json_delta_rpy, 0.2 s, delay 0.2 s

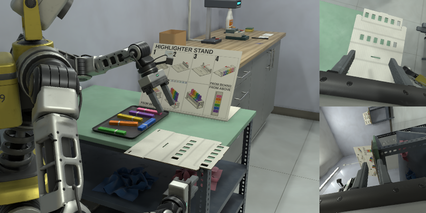R 424 -194 850, 79 62 0, 0 0 -100, 22. L 472 102 991, 31 -39 -86, -79 -62 0, 80. Base. Camera -81 -1064 1434, 39 86 -33, 91 -41 1

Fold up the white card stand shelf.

{"right": {"position": {"x": 17.7, "y": 13.7, "z": 1.4}}}
